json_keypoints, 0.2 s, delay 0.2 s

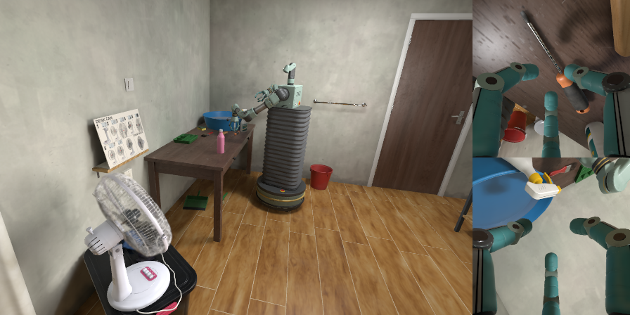R 460 -228 1104, 57 61 -55, 11 61 79, 51, tips 0 -34 147, 29 17 147, -29 17 147. L 556 138 794, 1 1 -100, 100 6 1, 36, tips 0 26 146, 22 -13 147, -22 -13 146. Base. Camera -701 2424 1443, 44 -83 -35, -87 -48 4
{"right": {"points": [391.7, -301.3, 1170.6, 455.9, -249.9, 1076.2, 463.8, -206.3, 1132.3], "thumb": [0.0, -33.9, 146.5], "index": [29.2, 16.6, 146.7], "middle": [-29.2, 16.8, 146.9]}, "left": {"points": [555.2, 137.4, 914.4, 583.9, 140.0, 794.6, 528.2, 136.8, 794.2], "thumb": [0.0, 26.2, 146.4], "index": [22.1, -12.6, 146.8], "middle": [-22.4, -12.9, 146.3]}, "base": [0.0, 0.0, 0.000]}

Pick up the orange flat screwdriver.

{"right": {"points": [391.6, -301.0, 1170.8, 455.7, -249.9, 1076.1, 463.7, -205.9, 1132.7], "thumb": [0.0, -34.2, 146.9], "index": [29.6, 16.7, 146.8], "middle": [-29.6, 16.9, 147.0]}, "left": {"points": [555.2, 141.6, 897.7, 583.6, 144.3, 777.8, 527.7, 140.3, 777.6], "thumb": [0.0, 26.2, 146.1], "index": [23.0, -12.5, 146.4], "middle": [-22.2, -12.5, 146.3]}, "base": [0.0, -0.1, 0.000]}
